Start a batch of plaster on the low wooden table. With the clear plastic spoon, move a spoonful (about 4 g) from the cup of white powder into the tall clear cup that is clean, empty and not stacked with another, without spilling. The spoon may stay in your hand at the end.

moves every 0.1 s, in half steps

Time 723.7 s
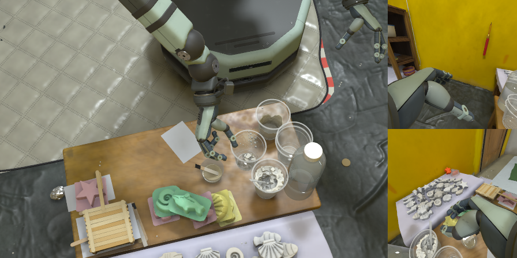C564 R508781372566559453429529436026t512520604i519559606m505559605r491534555e449698440 L592775435469563429412510547081t513510603i518411604m503411605r489410602e612683473

hold
hold
hold
hold
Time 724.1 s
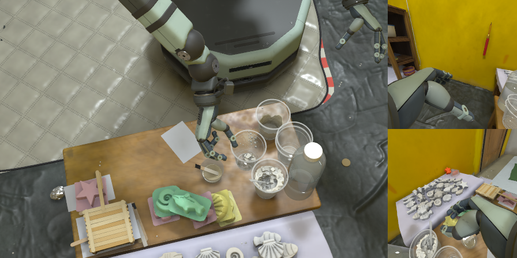C564 R508781372566559453429529436026t512520604i519559606m505559605r491534555e449698440 L592775435469563429412510547081t513510603i518411604m503411605r489410602e612683473

hold
hold
hold
hold
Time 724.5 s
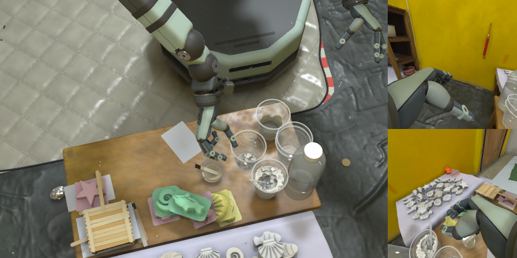C564 R508781372566559453429529436026t512520604i519559606m505559605r491534555e449698440 L592775435469563429412510547081t513510603i518411604m503411605r489410602e612683473

hold
hold
hold
hold
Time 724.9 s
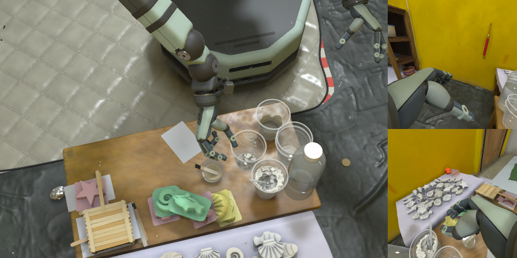C564 R508781372566559453429529436026t512520604i519559606m505559605r491534555e449698440 L592775435469563429412510547081t513510603i518411604m503411605r489410602e612683473

hold
hold
hold
hold
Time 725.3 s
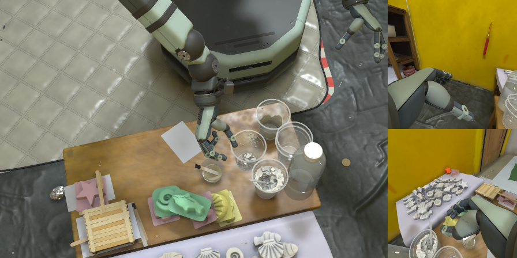C564 R508781372566559453429529436026t512520604i519559606m505559605r491534555e449698440 L592775435469563429412510547081t513510603i518411604m503411605r489410602e612683473

done
